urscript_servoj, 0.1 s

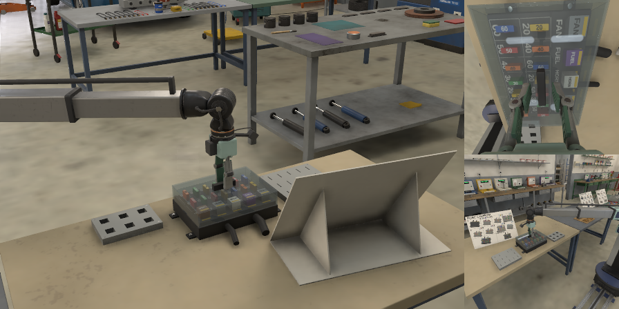R joints 38 93 284 284 0 -92 -37, 858 -633 109, 0 0 -100, -2 -100 0, 36. Torso joints 601. Base. Camera 234 -1824 812, 44 80 -42, 87 -49 -2
servoj([0.6643, 1.6146, 0.284, 0.284, -0.0025, -1.6141, -0.6472])
rq_move(158)
set_torso([0.601])
set_base([0.000, 0.000, 0.0000])

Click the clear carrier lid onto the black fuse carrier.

servoj([0.6643, 1.6301, 0.284, 0.284, -0.0023, -1.6300, -0.6473])
